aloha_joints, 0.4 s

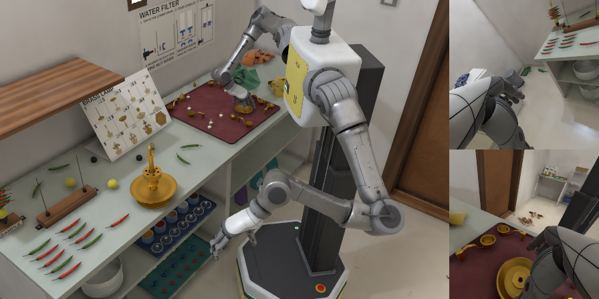R joints -1 86 -49 108 91 -79 -117, 165 -596 48, -23 -29 -93, -78 63 -1, 73, tips 9 -10 133, 16 112 134, 7 47 80, -11 43 71. L joints -18 48 14 135 37 -79 30, 421 499 224, 0 0 -100, -99 -17 0, 104, tips 9 10 133, 25 -112 135, 7 -113 135, -11 -113 131. Torso joints 842. Base. Camera 601 1301 1189, -14 -79 -60, -99 16 2
[-0.316, 0.845, 0.236, 2.353, 0.646, -1.370, 0.519, 1.00, 0.009, 0.010, 0.133, 0.025, -0.112, 0.135, 0.007, -0.113, 0.135, -0.011, -0.113, 0.131, -0.025, 1.500, -0.859, 1.888, 1.596, -1.379, -2.037, 0.71, 0.009, -0.010, 0.133, 0.016, 0.112, 0.134, 0.007, 0.047, 0.080, -0.011, 0.043, 0.071, 0.842, 0.000, 0.000, 0.000]

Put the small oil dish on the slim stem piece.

[-0.316, 0.845, 0.236, 2.353, 0.646, -1.371, 0.519, 1.00, 0.009, 0.010, 0.133, 0.025, -0.112, 0.135, 0.007, -0.113, 0.135, -0.011, -0.113, 0.131, -0.023, 1.492, -0.861, 1.883, 1.591, -1.380, -2.036, 0.70, 0.009, -0.010, 0.133, 0.016, 0.112, 0.134, 0.006, 0.047, 0.080, -0.011, 0.043, 0.071, 0.842, 0.000, 0.000, 0.000]
